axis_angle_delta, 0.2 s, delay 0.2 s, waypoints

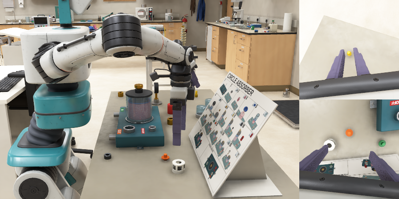R 434 -241 98, 0 0 -100, 35 94 0, 120. L 692 479 76, 47 20 -86, 39 -92 0, 25. Base. Camera 214 -1178 506, 12 95 -29, 99 -13 -1

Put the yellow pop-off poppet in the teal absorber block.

right position: 0.0 0.0 0.1
left position: 1.0 0.7 -0.9; rotation: 0.23 -0.55 0.80 1.9
base: 0.0 0.0 0.0
